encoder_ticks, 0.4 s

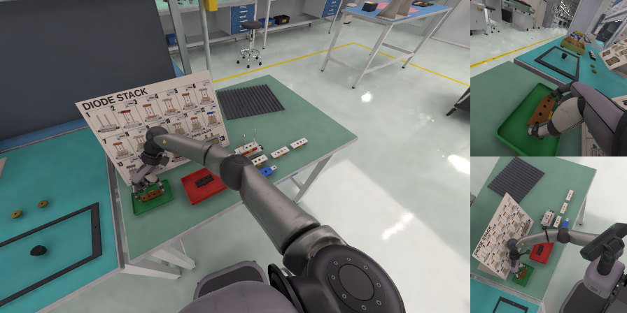R joints 75 -6 101 41 116 84 134, 451 173 19, -46 -8 -88, -15 99 -1, 42, tips 13 2 105, 13 75 105, 6 38 53, -9 35 47. Torso joints 687. Base. Head -18 52. Camera 123 -24 552, 58 -19 -79, -31 -95 0
2903,1977,3197,2519,3363,3002,3570,42,13,2,105,13,75,105,6,38,53,-9,35,47,687,0,0,2048,1843,2640

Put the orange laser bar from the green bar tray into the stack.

2927,1987,3206,2546,3372,3013,3598,27,13,21,104,14,55,105,6,38,53,-9,35,48,687,0,0,2048,1843,2638
